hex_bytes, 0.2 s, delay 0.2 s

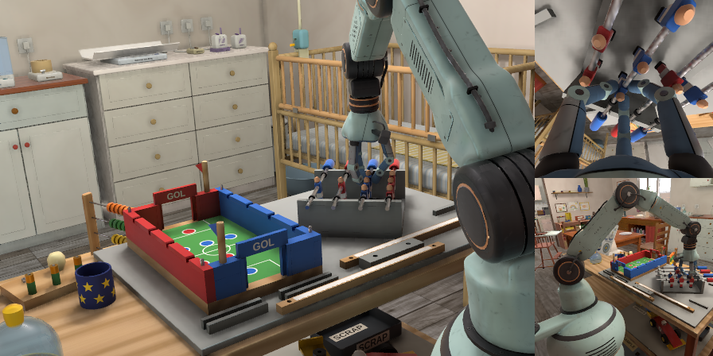R 183 402 1290, 2 100 8, -97 0 23, 17, tips 0 -17 147, 13 8 147, -14 8 147. Base. Camera 489, -2 29 96, 100 7 0

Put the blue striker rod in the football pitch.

7FA8027C6800800800FFF8007E380A82E81381A7B580C82D800800800
